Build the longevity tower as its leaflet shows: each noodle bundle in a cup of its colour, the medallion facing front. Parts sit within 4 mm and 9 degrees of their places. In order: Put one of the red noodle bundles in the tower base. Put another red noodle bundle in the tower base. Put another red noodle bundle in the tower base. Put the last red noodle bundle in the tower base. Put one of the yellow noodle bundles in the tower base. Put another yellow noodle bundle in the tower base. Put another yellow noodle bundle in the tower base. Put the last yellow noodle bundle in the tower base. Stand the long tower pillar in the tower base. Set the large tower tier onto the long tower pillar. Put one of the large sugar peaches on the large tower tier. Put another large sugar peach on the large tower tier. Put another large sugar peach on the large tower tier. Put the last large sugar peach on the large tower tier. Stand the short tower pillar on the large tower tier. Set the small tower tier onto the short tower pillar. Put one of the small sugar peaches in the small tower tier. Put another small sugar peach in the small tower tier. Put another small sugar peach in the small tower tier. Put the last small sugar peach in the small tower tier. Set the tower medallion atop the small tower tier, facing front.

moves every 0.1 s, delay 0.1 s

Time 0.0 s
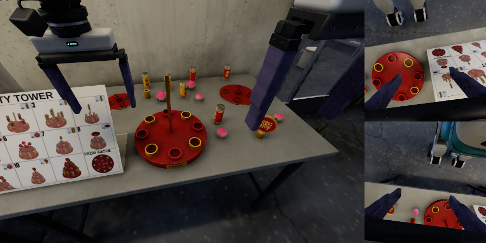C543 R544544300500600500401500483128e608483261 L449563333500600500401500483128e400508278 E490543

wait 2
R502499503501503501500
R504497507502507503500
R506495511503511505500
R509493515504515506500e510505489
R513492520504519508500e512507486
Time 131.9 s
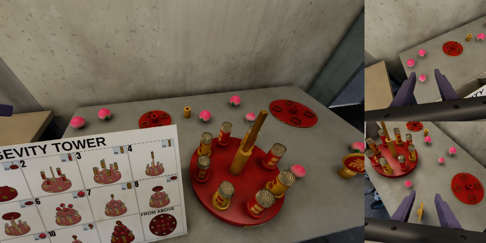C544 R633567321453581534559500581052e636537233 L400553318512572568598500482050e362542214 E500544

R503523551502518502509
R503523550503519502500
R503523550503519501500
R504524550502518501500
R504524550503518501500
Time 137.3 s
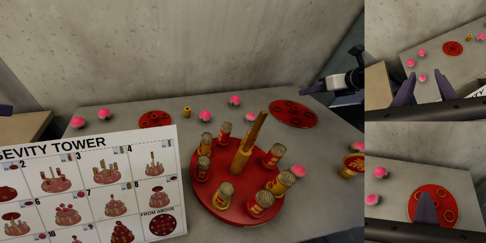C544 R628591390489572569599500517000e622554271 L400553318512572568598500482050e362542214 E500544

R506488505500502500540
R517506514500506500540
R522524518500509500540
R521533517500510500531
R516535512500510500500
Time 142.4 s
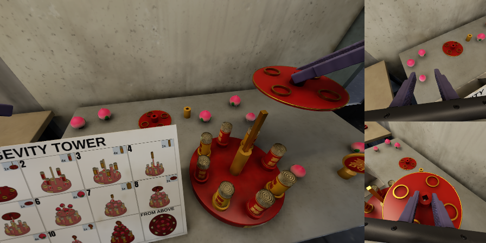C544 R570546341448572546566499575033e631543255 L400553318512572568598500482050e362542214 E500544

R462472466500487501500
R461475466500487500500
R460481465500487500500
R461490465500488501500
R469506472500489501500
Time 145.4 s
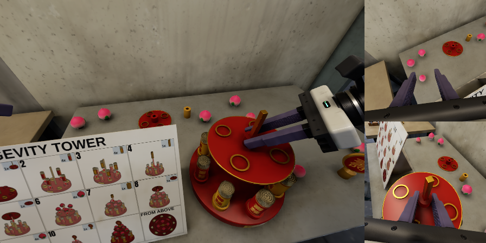C544 R540577316434571524535500594033e634547246 L400553318512572568598500482050e362542214 E500544

R501511500
R501506501501500499500
hold
hold
hold
R500501501500500500517
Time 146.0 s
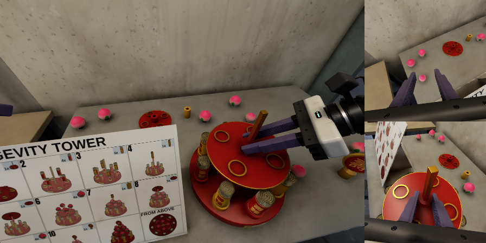C544 R541582316434571525534499594033e634548244 L400553318512572568598500482050e362542214 E500544

hold
hold
hold
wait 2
R500500499
hold
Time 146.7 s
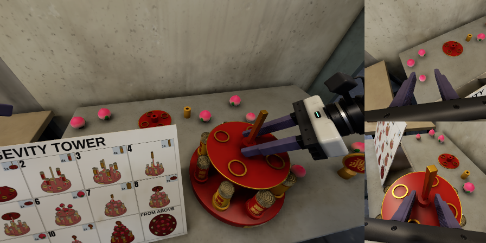C544 R541582316435571525534499594050e634548244 L400553318512572568598500482050e362542214 E500544

hold
hold
R502488499 L499491503
R506477497500501500500 L498485508499500500500
R521479488500502500500 L494501521497499500500
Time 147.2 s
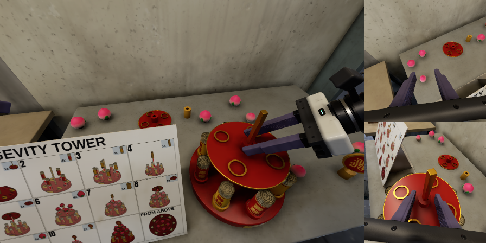C544 R541578315435571525535499594050e634547244 L400550319512572568598500482050e362541216 E500544

R537486480500502500500 L490522534496498501500
R544490476500503500500 L489531538495499501500
R545492475500503500500e492457439 L489533538495499501530
R545493478500502500500e488470447 L488534538495498501500
R547493481499502500500e487480457 L489534538495498501500
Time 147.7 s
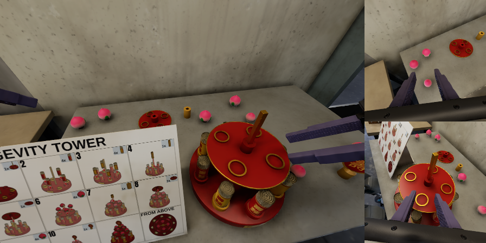C544 R563571303436571529540498592050e635527217 L395563337510579561599500484051e361538230 E500544

R550494486499503500500e489490469 L489534538496498502500
R551494492499503500500e493497480 L489534538496498502500
R551494499499502500500e497498492 L489534538495498501500
R551495507499502499500e502501505 L489535538495498501500
R550495514499502499500e507507514 L489535537496498501500
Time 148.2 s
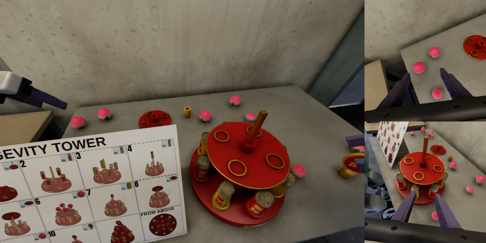C544 R590567299437571532545499589050e629520202 L389582359507585552599499487080e363538250 E500544

R549495519499503500500 L489535536496498501500
R548496522500503500500 L490532531496499501500
R546498523500503499500 L492528524497499501500
R541500521 L495523515
R533503518499502499500 L498517508500499501500
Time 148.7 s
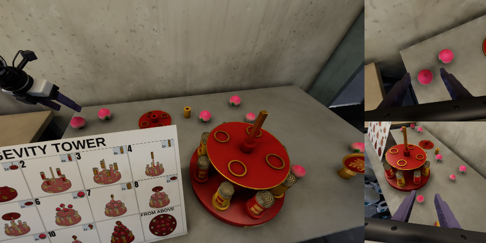C544 R617564309439571536549499587050e633526213 L384599375506589545599499489080e371542269 E500544

R521509513 L499509503
R511513507
R505509503 L499500500500500500500
R501503501
R500501500500501500500 L500500500
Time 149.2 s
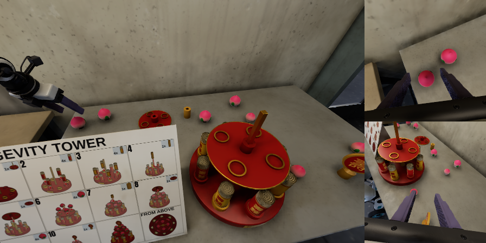C544 R625568314440571536550499586050e635530221 L384603376505589545599500490080e372543271 E500544

hold
hold
L499512500
L499524501
L500531501
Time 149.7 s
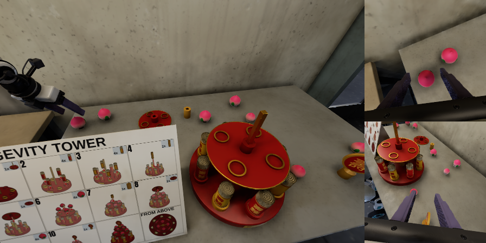C544 R625568313440571536551499586050e635530221 L384607376505589545599500490080e372544271 E500544

L500532500
L500526499
L500518500500500500460e501501500
L500510500500500500460e501500502
L500504500500500500460
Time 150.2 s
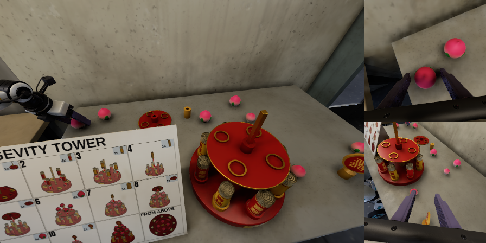C544 R625568313440571536551499586050e635530221 L384620376505589545599500489080e374548272 E500544

L500502499500500500460
L500501500500500500460
L500501500500500500490
L500501500500500500490
L500501500500500500490
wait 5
L501488500
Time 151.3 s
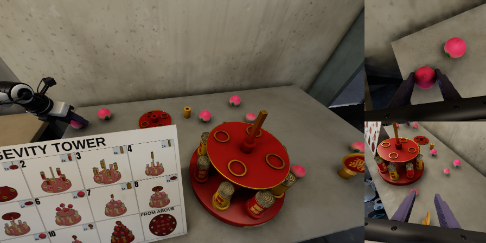C544 R625568313440571536551499586050e635530221 L384621376505589545599500489054e373548272 E500544

L503474499
L510461497500501500500
L521456494500502500500
R500500500 L531459490500503500500
L539467487500503500500
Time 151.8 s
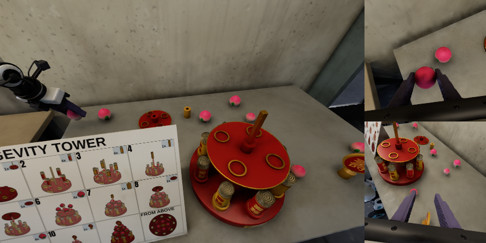C544 R625568313440571536551499586050e635530221 L390603374505589545599500487054e372544270 E500544

L544474486
L547479485499502499500
L549483484499503499500e503493507
L550486484500503500500e505491507
R500500500 L550488483500503500500
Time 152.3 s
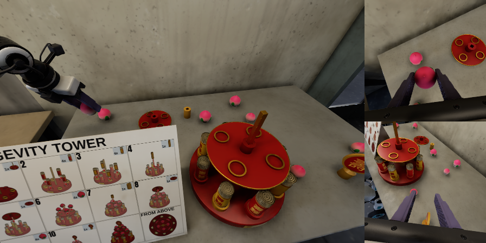C544 R625568313440571536551499586050e635530221 L416591365508589545599500483054e372539270 E500544

L550488483
L550488484499502499500
L550488484499503499500
L550488484500503500500
L550488483500503500500
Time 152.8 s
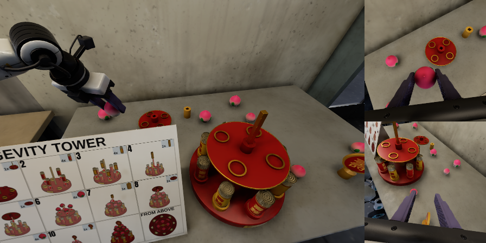C544 R625568313440572536551499586050e635530221 L444584356510589544598500479054e378536279 E500544

L550488483500503500500e522489522
L550488483e526487523
L550488484500502500500e528489523
L551488484500503499500e533490523
L550488483500503499500e535488521
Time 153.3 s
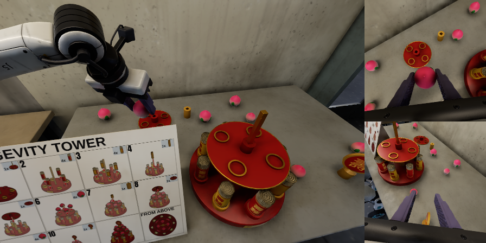C544 R625568314440571536551499586050e635530221 L472577346511589544597501474054e392530291 E500544

L550488483
L550488483500502500500
L550489483500503500500
L550489484500503499500
L550490484500503499500
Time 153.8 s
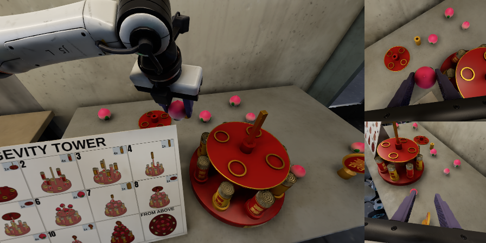C544 R625568313440572536551499586050e635530221 L500571336513589543595500470054e414523302 E500544

L551493483
L550498483500502500500
L542506486500503500500
L531513489
L518517494
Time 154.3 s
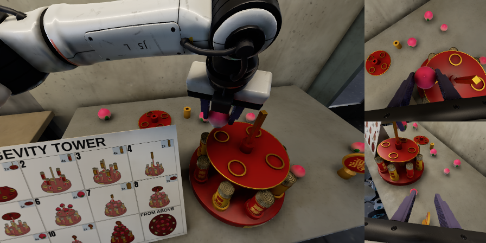C544 R625568313440572536551499586050e635530221 L525571327515589542594501466054e439520305 E500544

L507516498500501499500
L501511499
hold
hold
hold
L501504501
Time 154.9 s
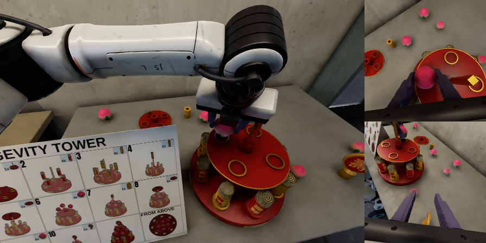C544 R625568313440571536551499586050e635530221 L528576326516589542594500465054e443523305 E500544

L501508501501500500500
L501510500
L500510500
L499508500
L499505500
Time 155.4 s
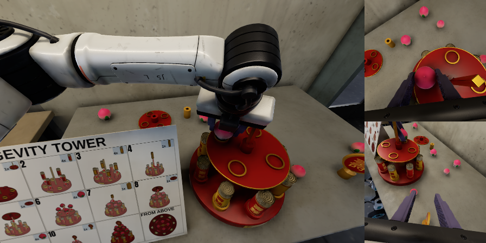C544 R625568313440571536551499586050e635530221 L529580327516589543594500465054e444525306 E500544

L500502500
hold
hold
L500500500500500500517
hold
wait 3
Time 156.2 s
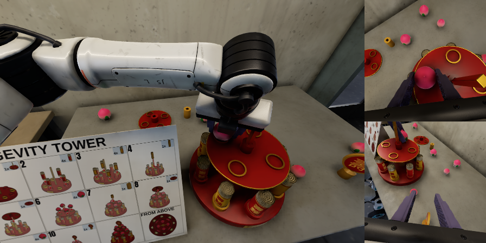C544 R625568313440571536551499586050e635530221 L529582327516589543594500465054e443526306 E500544

hold
hold
hold
R498489503500501500500 L500488500
R495481509500502500500 L498474500
R486491524500505500500 L489464499
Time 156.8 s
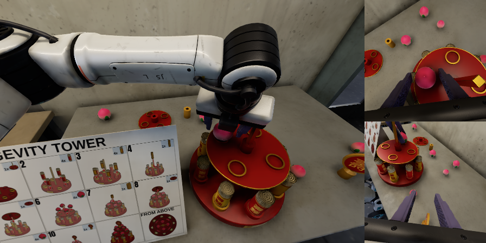C544 R624565315441571537552499585050e635530221 L529578327516589543594500465071e443524306 E500544

R477506540500509500530 L479461499
R473513547500511500500 L467465498
R474514547500512500500 L458474496
R474515546500512500500 L453482496
R474516547500512500500 L451487496
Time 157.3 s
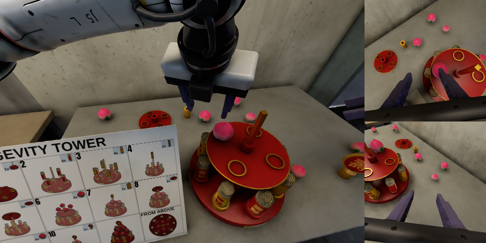C544 R612569337448572546567500575071e636537232 L512560325516589543594500465071e431516304 E500544

R474517547500512500500 L449492496e452500487
R474517547501511500500 L448495495
R475516546501511499500 L448496495
R475517546500512499500 L449497495
R475517546500512500500 L449498496
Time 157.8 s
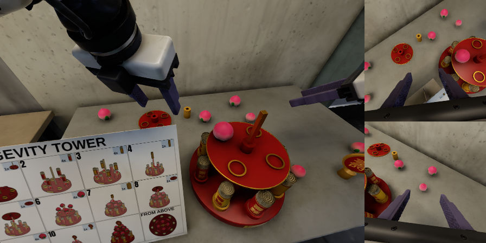C544 R598578363459572556581500559080e632549251 L484555323516588544594500465071e404518296 E500544

R475517546501512500500 L448498496
R475517546501512499500 L448497495
R475517546500512499500 L449497495
R475517546500512500500 L449497496
R476518545501512500500 L449497496
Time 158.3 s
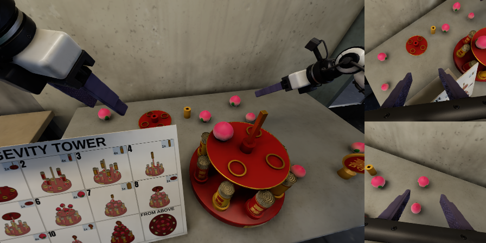C544 R584587389472572563592500540080e620557273 L455554321516589543594500465071e380525279 E500544

R476518545501512499500 L449496495
R476518544500512499500 L449496495
R479518539501511499500 L449497496
R484517531501509499500 L449497496
R491517520501506500500 L449497496
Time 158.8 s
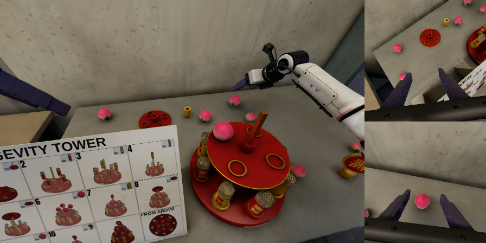C544 R571597412486572568598500520080e599559292 L426552318516589543594500465071e365532255 E500544

R497515510 L450499495
R500510504500502499500 L456501496
L464502497
L476507498
R501501500 L488511499
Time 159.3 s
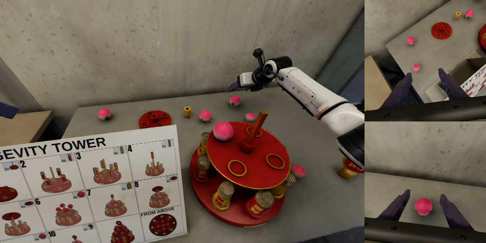C544 R569602416489572568599500515080e591559296 L402552317516589543594500465071e361536236 E500544

R501501500 L495508500
hold
hold
hold
R501511500
R501523501
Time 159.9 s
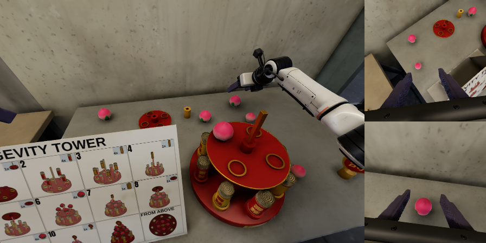C544 R569603416490572569599500515080e591559296 L400555316516589543594500465071e361536232 E500544

R500531501500500501500
R500532500
R500526500
R500518500501500500460
R500510500501500500460
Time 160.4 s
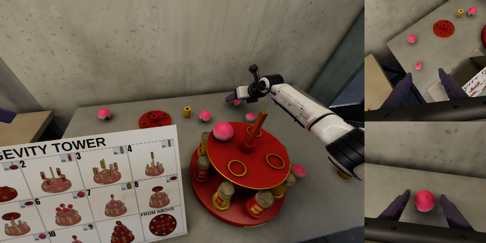C544 R569618416489572569599501515080e588565296 L400555316516589543594500465071e360536232 E500544

R500505499500500500460
R500501500500500500460
R500500500500500500460
R500500500500500500490
R500500500500500500490
R500500500500500500490
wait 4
R500489499500499500500
R499476498499497500500
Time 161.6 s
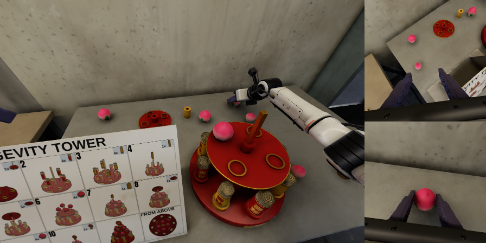C544 R569620416489571569599500516054e588566295 L400555316516589543594500465071e361536232 E500544

R497463492500493500500
R495458483500490500500 L500500499
R494459473500489500500
R492464466500488500500
R491471460499488500500
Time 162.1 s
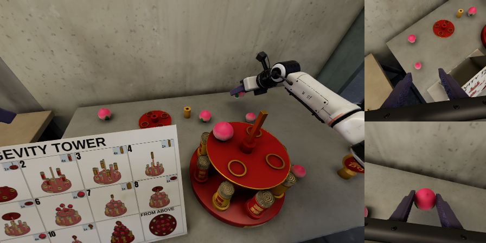C544 R567601409480571567596500529054e599561291 L400555316516589543594500465071e360536232 E500544

R490476457499488501500
R490479455499488501500
R490482453499488500500
R490483452499488500500
R490485452499488501500
